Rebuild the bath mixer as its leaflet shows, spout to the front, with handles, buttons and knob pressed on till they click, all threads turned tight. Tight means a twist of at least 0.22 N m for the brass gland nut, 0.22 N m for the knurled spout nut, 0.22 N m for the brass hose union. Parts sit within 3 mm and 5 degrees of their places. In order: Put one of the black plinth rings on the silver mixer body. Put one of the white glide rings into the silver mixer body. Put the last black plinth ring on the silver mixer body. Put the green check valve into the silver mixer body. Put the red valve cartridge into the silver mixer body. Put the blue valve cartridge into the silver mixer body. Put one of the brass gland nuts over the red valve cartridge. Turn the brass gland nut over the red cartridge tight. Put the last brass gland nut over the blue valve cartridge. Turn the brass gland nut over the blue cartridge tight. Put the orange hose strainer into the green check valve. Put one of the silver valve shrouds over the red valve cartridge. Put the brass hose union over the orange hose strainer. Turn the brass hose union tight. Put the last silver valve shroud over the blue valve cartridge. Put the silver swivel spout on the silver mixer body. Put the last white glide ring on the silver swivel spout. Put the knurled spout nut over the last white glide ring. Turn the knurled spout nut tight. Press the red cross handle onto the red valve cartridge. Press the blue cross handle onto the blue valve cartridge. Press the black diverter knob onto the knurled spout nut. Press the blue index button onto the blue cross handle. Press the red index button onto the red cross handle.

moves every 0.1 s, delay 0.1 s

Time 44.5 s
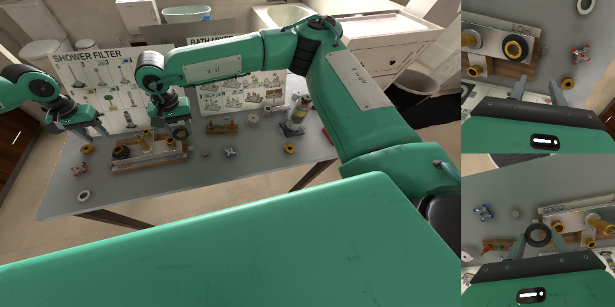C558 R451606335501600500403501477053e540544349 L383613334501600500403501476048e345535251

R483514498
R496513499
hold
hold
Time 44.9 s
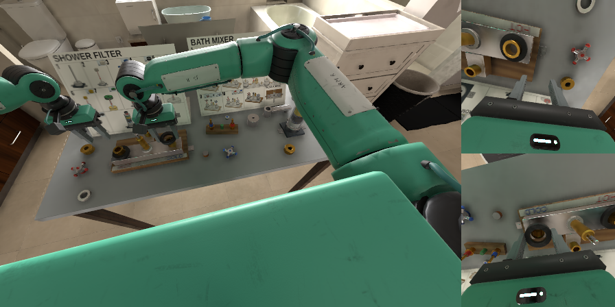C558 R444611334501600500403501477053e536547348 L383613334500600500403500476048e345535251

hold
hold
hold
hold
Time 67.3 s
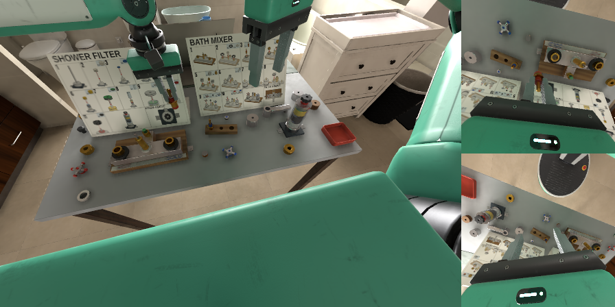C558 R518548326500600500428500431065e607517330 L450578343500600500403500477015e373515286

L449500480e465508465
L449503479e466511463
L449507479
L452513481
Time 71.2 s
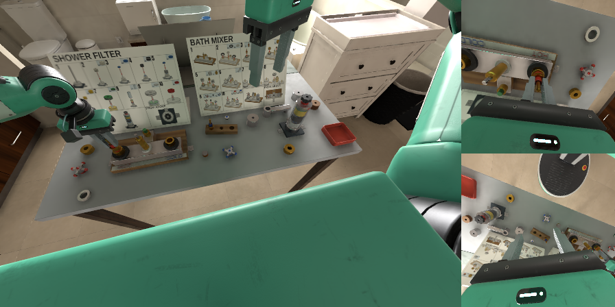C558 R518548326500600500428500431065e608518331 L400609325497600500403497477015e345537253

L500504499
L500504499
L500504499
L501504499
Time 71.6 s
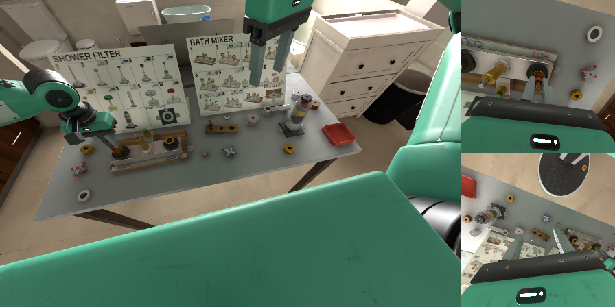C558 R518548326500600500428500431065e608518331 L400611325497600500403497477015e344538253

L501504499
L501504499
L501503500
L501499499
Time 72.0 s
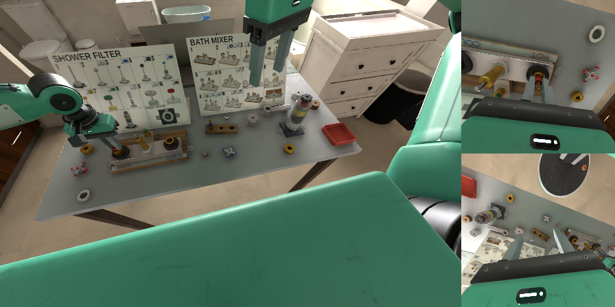C558 R518548326500600500428500431065e608518331 L400613325497600500403497477015e344539254

hold
hold
hold
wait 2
L500499499500500500511
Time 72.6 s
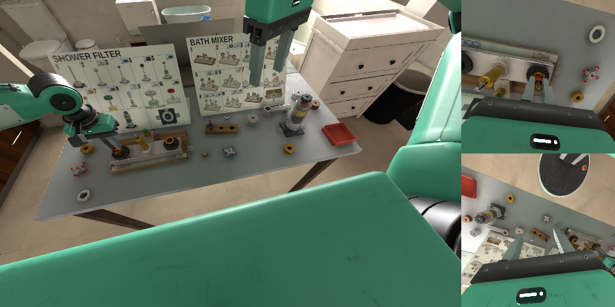C558 R518548326500600500428500431065e608518331 L400613325497600500403497477015e344539253

hold
R501499499500500500471 L501499500
R497505503500502500500 L501493500
R490515508500504500500 L501482499500500499500
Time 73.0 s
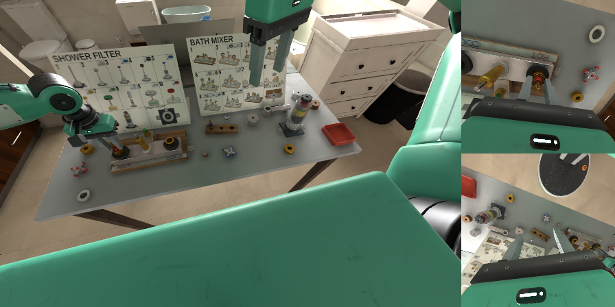C558 R518548326500600500428500431053e607518331 L400613325497600500403497477026e345539254

R482526515500507500500 L497471501
R476535521501509500500 L491463505500500498500
R473541525501511500500e478513516 L480472510
R472542525500511500500e477514516 L468492516
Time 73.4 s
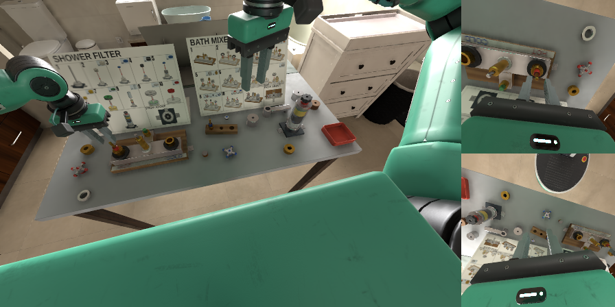C558 R510560334501600500420500439036e599523337 L397600327499600500403499477026e344536250

R472542525501511500500e475515516 L466514517500499500500
R471542526501511501500e474516515 L471530515
R471541525501511501500 L481531509
R472542525501511501500 L490524504
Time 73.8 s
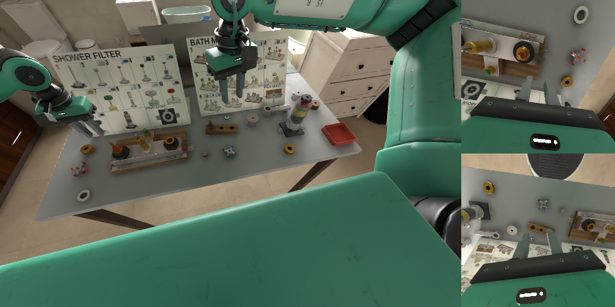C558 R499576343501600499413500451036e592527342 L386606333500600499403500476026e344539250

R472542525501511501500 L496512501
R473541526501511501500 L500504500
R474542525501511500500
R475542524501511500500
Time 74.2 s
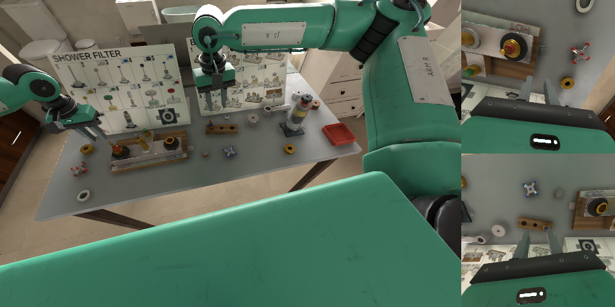C558 R487594354500600499406500466036e580536347 L382613334500600500403500476026e343542251

R481536517501508501500e476518506
R491526508501504501500e488511503
R498514502
R501506500
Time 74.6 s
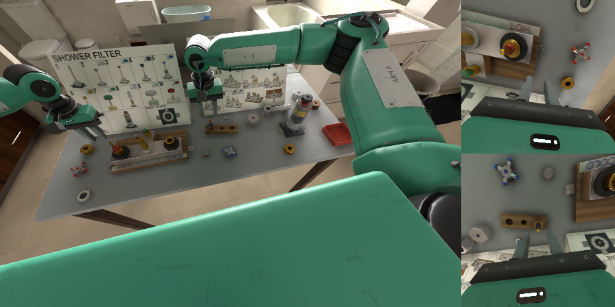C558 R478609361500600499403500477036e571543350 L383613334500600500403500476026e344542251

hold
hold
R501501499
R502507499
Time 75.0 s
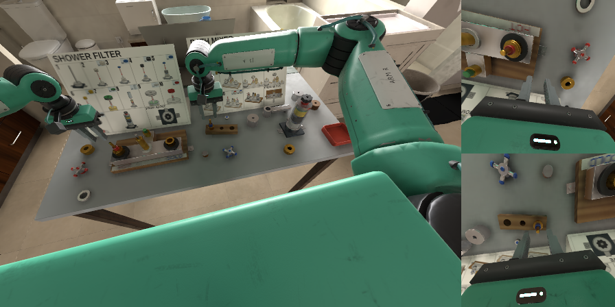C558 R478611362500600500403500477036e570544350 L383613334500600500403500476026e344542251

R502514500
R502520500
R501523500
R501521500
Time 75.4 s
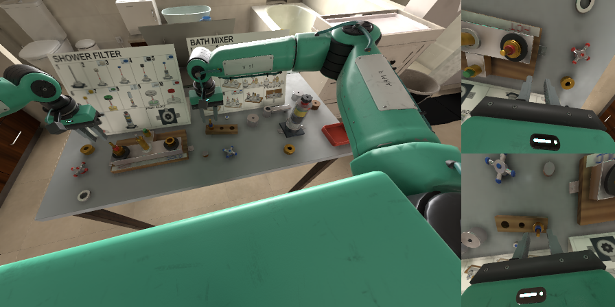C558 R478617362500600500403500477036e570547350 L383613334500600500403499476026e343542251

R501515500
R501506499
hold
hold
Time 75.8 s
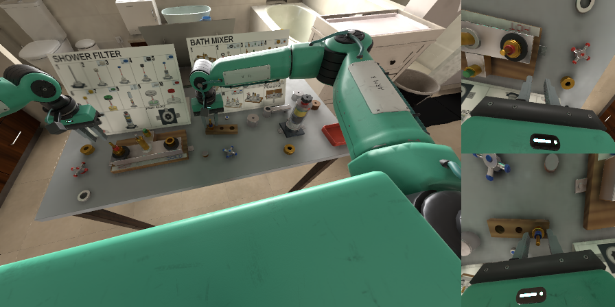C558 R478623362500600500403500477036e570551351 L383613334500600500403499476026e344542251

R501499500500500500464
hold
hold
hold
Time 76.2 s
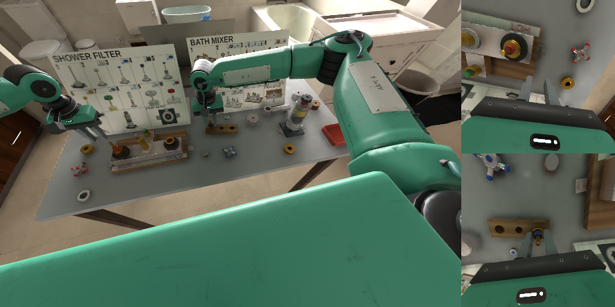C558 R478623362500600500403500477015e569551351 L383613334500600500403500476026e344542251

hold
hold
R501489499
R500479498
R492470492501500500500
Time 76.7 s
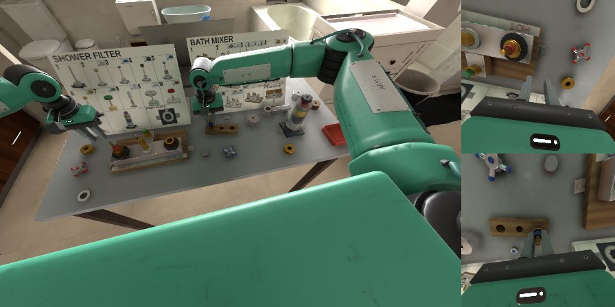C558 R478619362500600500403500477015e570549350 L383613334500600500403499476026e343542251

R483467484
R473471477
R468479472
R465483470e464488498
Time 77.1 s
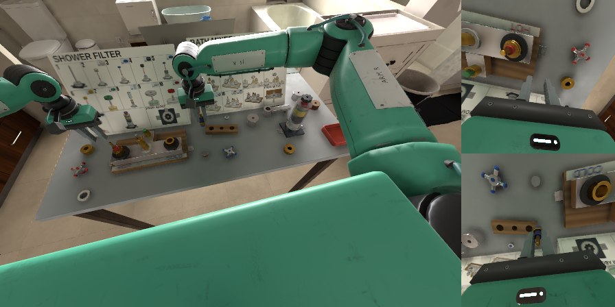C558 R468608353500600501403501477015e560543350 L383613334500600500403499476026e344542251

R465482470 Le501497502
R465482469500500501500
R465483469
R467488472
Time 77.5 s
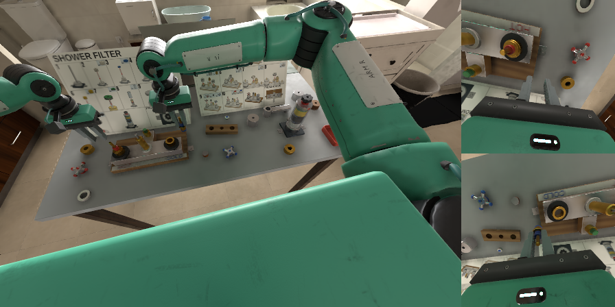C558 R454602342500600501403500477015e549538349 L383613334500600500403499476026e344541251

R471493476
R482503484
R495510493
R502508499
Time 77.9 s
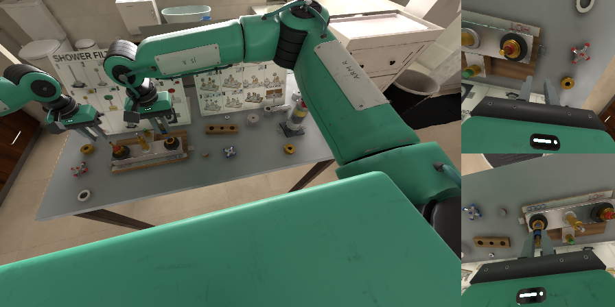C558 R444602334500600500403500477015e536538347 L383613334500600500403500476026e344541251

hold
R501499500
hold
R501499499
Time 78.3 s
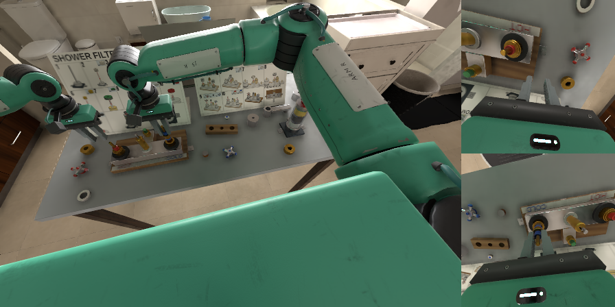C558 R444602334500600500403500477015e536539347 L383613334500600500403500476026e344541251

hold
hold
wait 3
R501501500
R501503500
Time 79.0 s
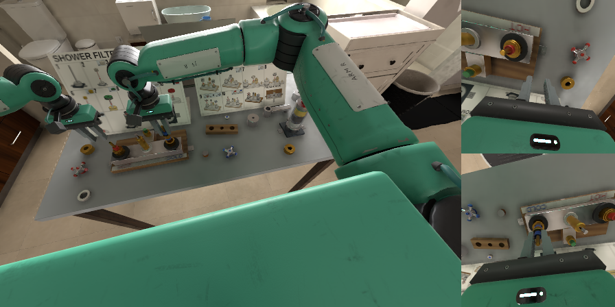C558 R444603334500600500403500477015e536539347 L383613334500600500403500476026e344541251

R501504500
R501504500
R501505500
R501505500
